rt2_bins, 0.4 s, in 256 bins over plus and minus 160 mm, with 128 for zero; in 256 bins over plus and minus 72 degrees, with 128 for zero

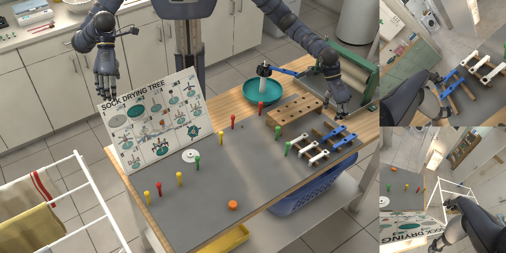R 546 -240 1195, 0 0 -100, 100 0 0, 96, tips 15 -12 123, 21 106 124, 4 106 125, -13 107 122, -28 104 102. L 477 585 977, 0 -1 -100, -90 -43 0, 53, tips 15 -13 124, 24 -81 125, 6 -81 125, -10 -40 66, -22 -39 59. Base. Camera 1545 81 1984, -71 -5 -71, -1 100 -5

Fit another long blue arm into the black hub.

0 128 128 128 128 128 128 0 128 128 128 128 128 128 128 128 128 128 128 128 128 128 128 152 144 94 128 128 139 114 128 128 128 128 128 128 128 128 128 128 128 128 128 128 128 128 128 128
